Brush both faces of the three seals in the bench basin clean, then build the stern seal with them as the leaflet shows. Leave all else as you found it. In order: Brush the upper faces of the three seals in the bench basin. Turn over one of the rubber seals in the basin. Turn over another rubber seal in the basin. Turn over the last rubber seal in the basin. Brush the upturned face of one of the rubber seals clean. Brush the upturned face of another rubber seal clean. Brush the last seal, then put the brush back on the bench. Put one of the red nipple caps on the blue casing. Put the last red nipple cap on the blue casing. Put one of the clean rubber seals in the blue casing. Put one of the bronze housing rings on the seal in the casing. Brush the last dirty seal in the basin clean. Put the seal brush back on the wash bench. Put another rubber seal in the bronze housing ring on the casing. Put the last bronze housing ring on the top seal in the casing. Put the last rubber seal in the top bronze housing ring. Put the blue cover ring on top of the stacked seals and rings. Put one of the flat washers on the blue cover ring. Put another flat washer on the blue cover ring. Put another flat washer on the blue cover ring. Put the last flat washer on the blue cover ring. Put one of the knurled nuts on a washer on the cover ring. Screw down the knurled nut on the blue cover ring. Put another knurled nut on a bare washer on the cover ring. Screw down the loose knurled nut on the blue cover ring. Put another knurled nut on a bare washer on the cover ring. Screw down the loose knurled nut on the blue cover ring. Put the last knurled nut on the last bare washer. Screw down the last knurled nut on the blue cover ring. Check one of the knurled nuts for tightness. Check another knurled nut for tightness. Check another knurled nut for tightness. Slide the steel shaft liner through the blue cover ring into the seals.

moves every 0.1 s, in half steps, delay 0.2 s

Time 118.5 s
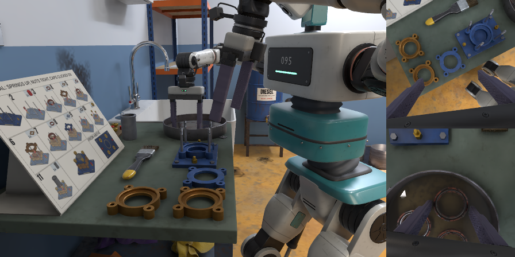C516 R490584526498600492404500528087e530514596 L519541418480598509543500590128e570489350

L548500478492496480500
L537498484493498484500
L524498488496498490500
L513500493497500494500
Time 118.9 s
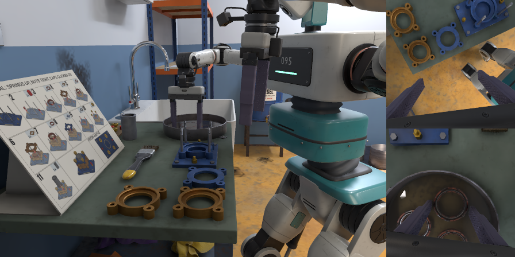C516 R490584526498600492404500528087e530514596 L532542413496600502539500592128e572489349

L506500497
hold
hold
R500460497
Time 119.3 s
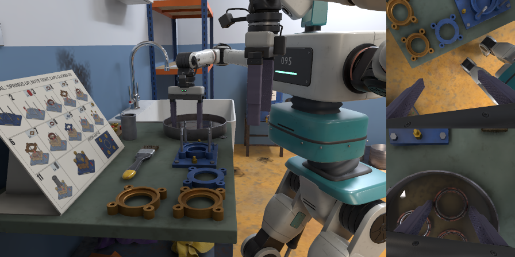C516 R490584526498600492404500528087e530514596 L534542411500600500539500592128e573489348

R495422489503500500496
R479428464510496499500e444452459
R463452439516494496492e411434425
R455464427521494496500 L499502499
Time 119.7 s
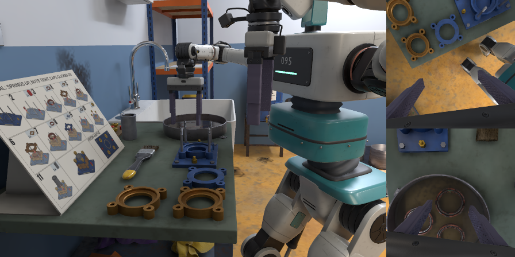C516 R489573524497600493404499527087e529512595 L534542411500600500539500592128e573489349

R455472424520494498500
R456484423520494498500
R453500423520492498496
R452514421518492496500
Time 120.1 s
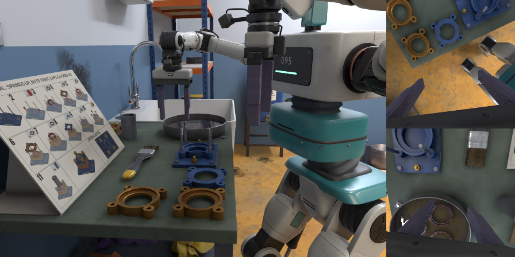C516 R481566510500600507403499523079e509499575 L534542411500600500539500592128e573488349

R453524423518492496500
R455528424520492498500
R455528424520494498497
R453532426517494497500
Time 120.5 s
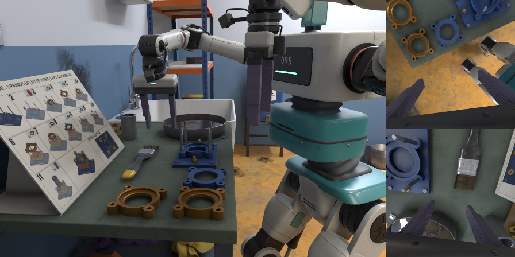C516 R469569490504597524401500517075e496496547 L534542411500600500539500592128e573488349

R457536433516494499500
R474524461510494499500
hold
hold
